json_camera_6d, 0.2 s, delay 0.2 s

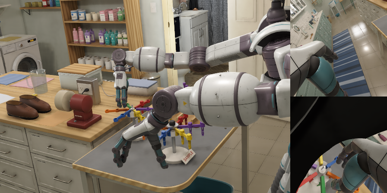R -115 31 2089, 9 94 32, -14 33 -93, 47, tips 21 24 153, 30 93 154, 6 90 154. L -9 208 1215, 9 93 35, 94 3 -34, 119, tips 21 14 152, 30 -130 154, 6 -130 154. Base. Camera 952, -9 -93 -35
{"right": {"position": [-0.115, 0.031, 2.089], "rotation": [0.986, -0.040, -0.162, -0.140, 0.329, -0.934], "gripper": 0.047, "thumb": [0.021, 0.024, 0.153], "index": [0.030, 0.093, 0.154], "middle": [0.006, 0.090, 0.154]}, "left": {"position": [-0.009, 0.208, 1.215], "rotation": [0.333, -0.359, 0.872, 0.938, 0.034, -0.345], "gripper": 0.119, "thumb": [0.021, 0.014, 0.152], "index": [0.030, -0.130, 0.154], "middle": [0.006, -0.130, 0.154]}, "base": [0.000, 0.000, 0.000]}

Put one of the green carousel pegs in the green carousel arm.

{"right": {"position": [-0.116, 0.018, 2.083], "rotation": [0.986, -0.043, -0.162, -0.139, 0.329, -0.934], "gripper": 0.061, "thumb": [0.021, 0.018, 0.153], "index": [0.030, 0.099, 0.155], "middle": [0.006, 0.099, 0.154]}, "left": {"position": [-0.009, 0.209, 1.215], "rotation": [0.333, -0.358, 0.872, 0.938, 0.033, -0.345], "gripper": 0.119, "thumb": [0.021, 0.014, 0.152], "index": [0.030, -0.130, 0.154], "middle": [0.006, -0.130, 0.154]}, "base": [0.000, 0.000, 0.000]}
